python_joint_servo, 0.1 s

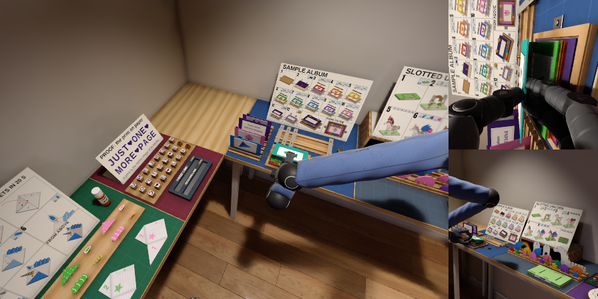R joints 73 37 -120 116 -44 -102 -13, 744 -225 850, 91 -30 -30, -28 10 -95, 0, tips 0 -11 176, 15 9 178, -15 9 178. Torso joints 775. Base. Camera 134 1 1588, 66 6 -75, 9 -100 0
arm.servo_j([1.280, 0.639, -2.097, 2.022, -0.770, -1.781, -0.221])
arm.gripper.move(0.000)
arm.move_thumb(0.000, -0.011, 0.176)
arm.move_index(0.015, 0.009, 0.178)
arm.move_middle(-0.015, 0.009, 0.178)
torso.move(0.775)
base.move(0.000, 0.000, 0.000)

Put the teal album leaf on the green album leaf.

arm.servo_j([1.280, 0.638, -2.098, 2.020, -0.770, -1.778, -0.219])
arm.move_thumb(0.000, 0.014, 0.162)
arm.move_index(0.015, -0.009, 0.169)
arm.move_middle(-0.015, -0.009, 0.169)
